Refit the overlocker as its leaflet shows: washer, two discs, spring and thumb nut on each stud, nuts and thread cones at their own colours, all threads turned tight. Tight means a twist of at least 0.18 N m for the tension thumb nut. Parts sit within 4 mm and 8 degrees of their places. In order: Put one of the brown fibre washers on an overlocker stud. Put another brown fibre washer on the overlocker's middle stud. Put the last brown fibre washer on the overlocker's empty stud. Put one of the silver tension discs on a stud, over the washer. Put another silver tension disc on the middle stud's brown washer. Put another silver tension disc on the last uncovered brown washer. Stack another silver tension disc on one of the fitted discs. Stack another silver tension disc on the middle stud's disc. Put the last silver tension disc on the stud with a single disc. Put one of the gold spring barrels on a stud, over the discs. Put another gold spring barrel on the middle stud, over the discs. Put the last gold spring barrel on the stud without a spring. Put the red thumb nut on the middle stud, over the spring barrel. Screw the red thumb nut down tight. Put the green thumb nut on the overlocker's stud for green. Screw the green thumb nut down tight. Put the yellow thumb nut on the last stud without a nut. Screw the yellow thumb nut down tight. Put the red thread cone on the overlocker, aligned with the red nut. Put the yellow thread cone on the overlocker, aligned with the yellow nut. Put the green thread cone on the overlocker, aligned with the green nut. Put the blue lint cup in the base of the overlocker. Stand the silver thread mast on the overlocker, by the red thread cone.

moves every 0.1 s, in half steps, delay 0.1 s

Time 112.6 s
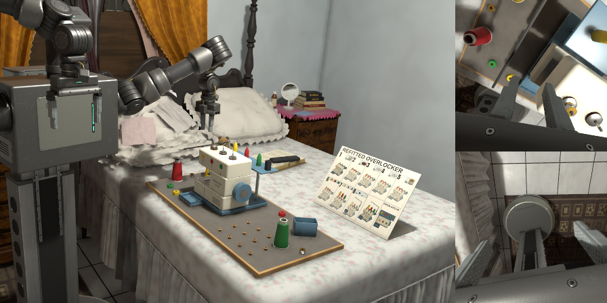C518 R405581534500600500431500427110e338499523 L483637746500600500581500442032e491543689

L461578589
L461576589
L462576591
L463576586e463598579
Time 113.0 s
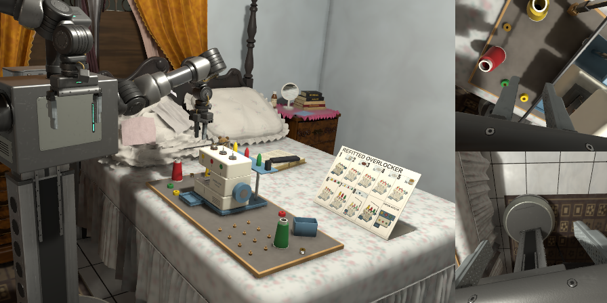C518 R405581534500600500431500427110e338499523 L474654766500600499581500442032e483562713

L463582582e460614572
L470596565e463616557
L481608545501502498500
L489614526
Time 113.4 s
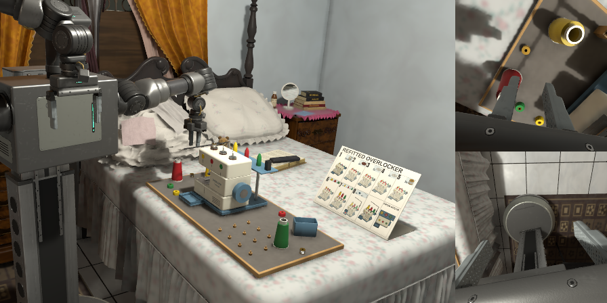C518 R405581534500600500431500427110e338499522 L468672780500600499581500442032e475585725

L497614512
L501598503
L502574501
L502542501
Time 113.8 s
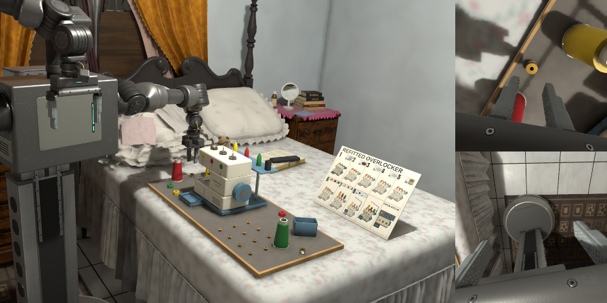C518 R405581534500600500431500427110e338499523 L467693782500600499581499441032e470598728

hold
hold
hold
hold
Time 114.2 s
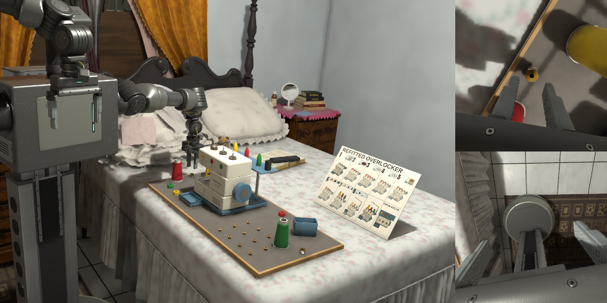C518 R405581534500600500431500427110e338499523 L467696782500600500581500441032e470599728

L500528500
L500554500499498502500
L500562500
L502550501
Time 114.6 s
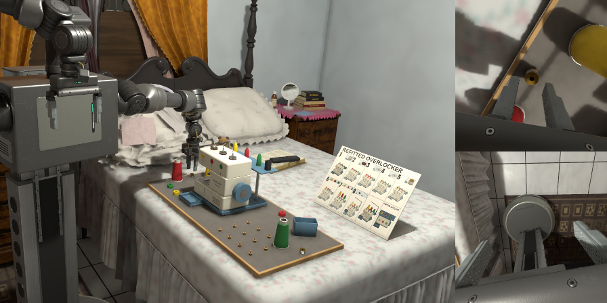C518 R405581533500600500431500427110e338499523 L467701782500600500581500442032e468603729

L500530500
hold
hold
L500502500500500500467
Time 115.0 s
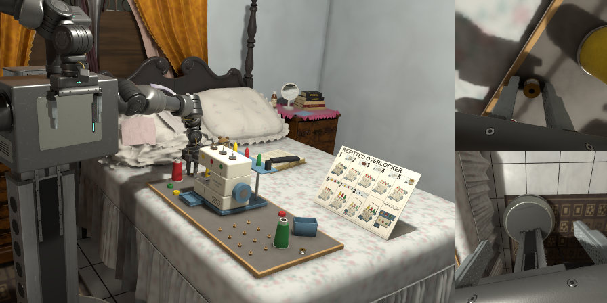C518 R405581534500600500431500427110e338499523 L467707782500600499581500442032e465608729

hold
hold
hold
L500500500
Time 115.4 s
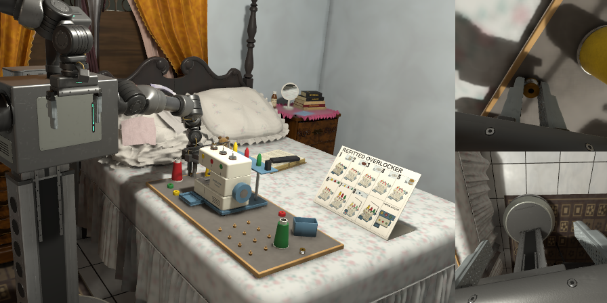C518 R405581534500600500431500427110e338499523 L467708782500600499581500442019e465608729

L500492500
L500480500
L502454501500502500500
L500428500500504500500
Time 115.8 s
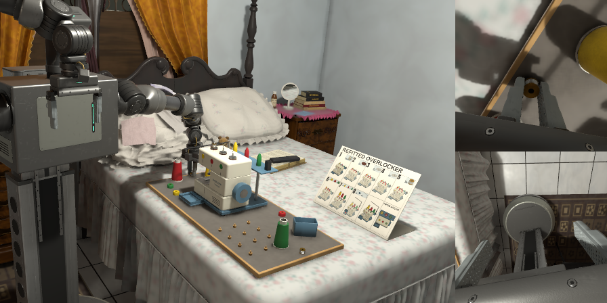C518 R405581534500600500431500427110e338499523 L467706782500600500581500442019e466606729

L500402500500506500500
L499390497500506500500
L501382496500506500500
L505384489500506500500
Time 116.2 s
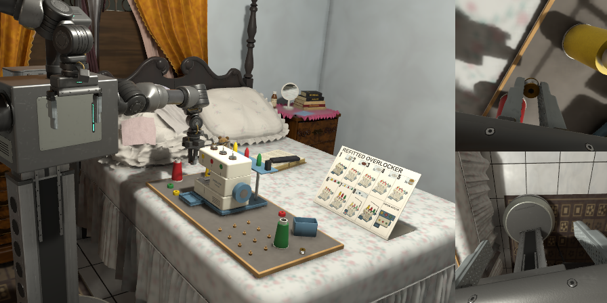C518 R405581534500600500431500427110e338499523 L467688782500600500579500439019e472593727

L510388478499508502500
L518394464499508502500
L525402446497508501500
L531410434500508500500e539400437
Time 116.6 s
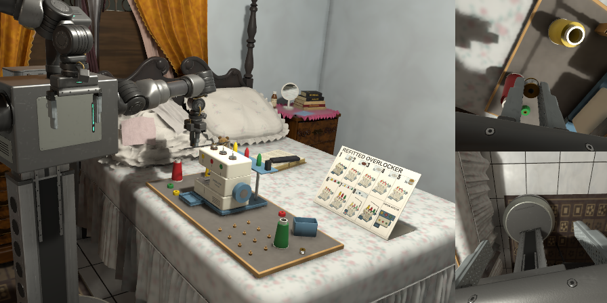C518 R405581534500600500431500427110e338499523 L470662777500600500576500435019e481573719

L537422421500508500500e538398424
L542436410499506502500e537408414
L545452402499506502500
L547462399499508502500
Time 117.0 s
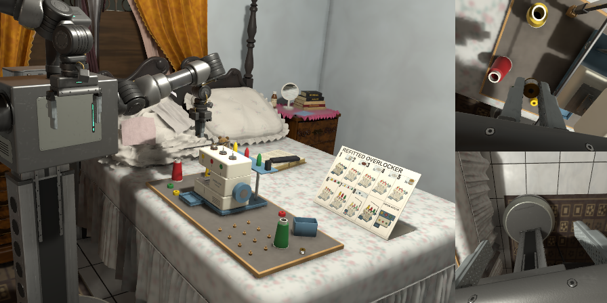C518 R405581534500600500431500427110e338499523 L476648764500600501573500432019e487558707

L550470396497508501500
L550472396497506501500
L550472396499506502500
L548470395499506502500
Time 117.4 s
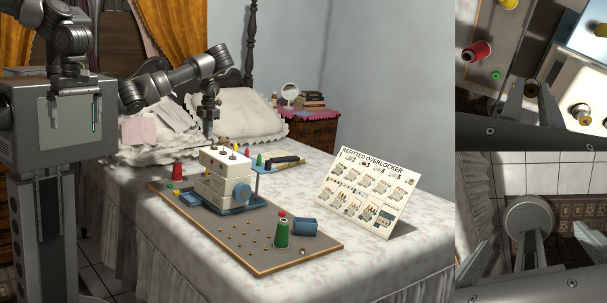C518 R405581534500600500431500427110e338499523 L486641743500600500569500428019e494548687

L548470395500506500500
L548470397500506500500
L550472399500506500500
L548474402497506501500
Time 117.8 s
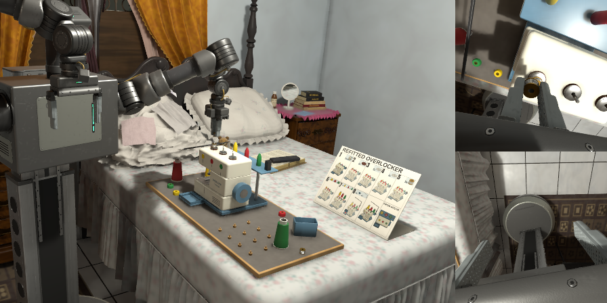C518 R405581534500600500431500427110e338499523 L497634720500600501566501425019e497541659

L536490423497506501500
L525506446
L511512476
L506508492
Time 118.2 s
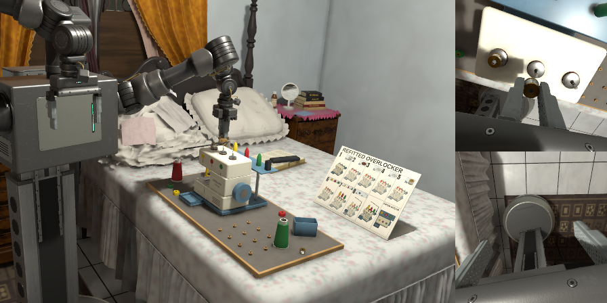C518 R405581533500600500431500427110e338499523 L504632705499600500564500423019e497540648

hold
hold
hold
L498524499
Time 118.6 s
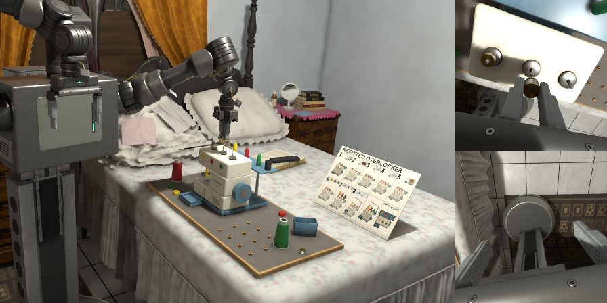C518 R405581534500600500431500427110e338499523 L504633705500600499564500423019e497540648

L500546500
L499554502
L501548503
L500542500
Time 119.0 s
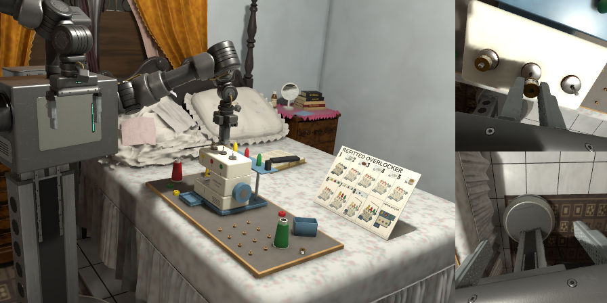C518 R405581534500600500431500427110e338499523 L504640705499600499564500423019e500546650

L500534500
L500522500
hold
hold
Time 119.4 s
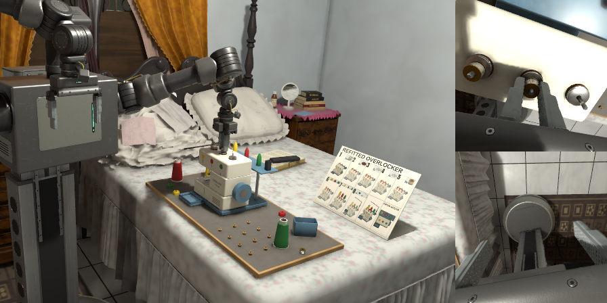C518 R405581534500600500431500427110e338499523 L504646705500600499563500423019e502549651

hold
L499502502500500500514
hold
hold
hold
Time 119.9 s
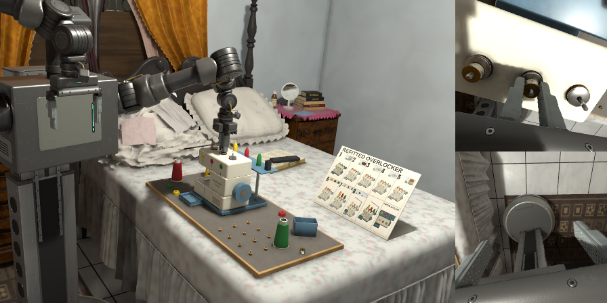C518 R405581533500600500431500427110e338499523 L504646705500600499563500423020e502549651

hold
hold
L499488497
L499464497
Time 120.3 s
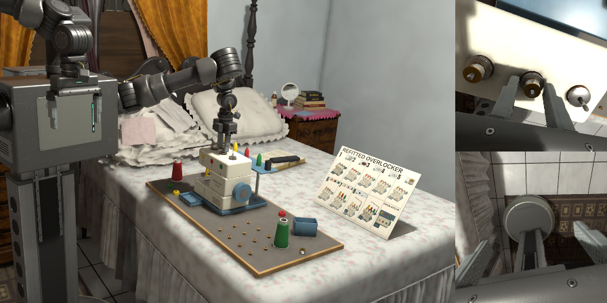C518 R405581534500600500431500427110e338499523 L504646705500600499564500423033e502549651

L500446500
L498444499
L498458499
hold
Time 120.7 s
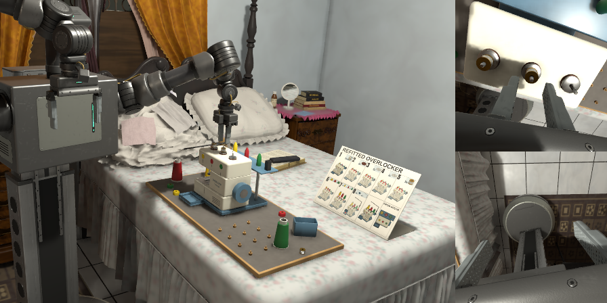C518 R405581534500600500431500427110e338499523 L504636705500600500564500423033e499543649

L502498501
hold
hold
B501500500
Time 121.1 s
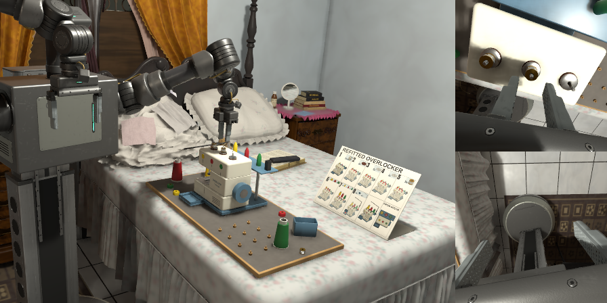C518 R405581534500600500431500427110e338499523 L504634705500600499564500423033e498542649

B507500500
B519500500
B533500501
B545500501
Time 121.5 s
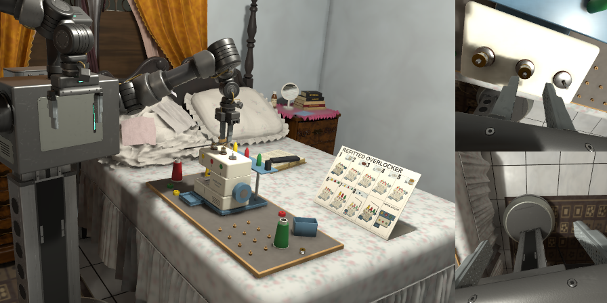C518 R408580531500600500431500428110e340499520 L507634702500600499563499423033e501542646

B554500501
B560500501
B562500501
B560500500
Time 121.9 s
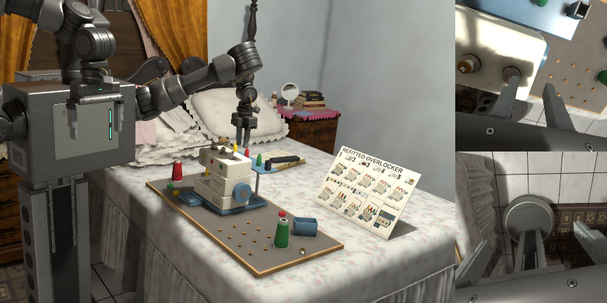C518 R426581513500600500431500428110e357499505 L526634684500600499563500423033e517542631

B557500500
B549500500
B537500500
B524500500
